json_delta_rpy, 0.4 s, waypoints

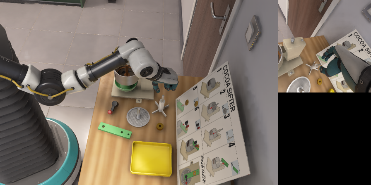R 631 -378 146, 1 -1 -100, 100 1 1, 26, tips 15 26 124, 24 68 125, 7 68 125, -10 40 62, -21 40 56. Base. Camera 244 -880 924, 30 53 -79, 90 -44 4

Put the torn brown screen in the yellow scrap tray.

{"arm": {"position": {"x": -34.6, "y": 77.3, "z": 52.5}, "rotation": {"roll": 0.3, "pitch": 0.4, "yaw": 7.2}, "grip": 0.29, "thumb": {"thumb_x": 0.1, "thumb_y": -0.4, "thumb_z": 0.0}, "index": {"index_x": 0.0, "index_y": 0.3, "index_z": 0.0}, "middle": {"middle_x": 0.0, "middle_y": 0.2, "middle_z": 0.0}, "ring": {"ring_x": 0.0, "ring_y": 0.1, "ring_z": 2.7}, "little": {"little_x": -0.1, "little_y": 0.2, "little_z": 1.7}}, "base": {"forward": -0.2, "left": 0.2, "turn_left": 0.0}}
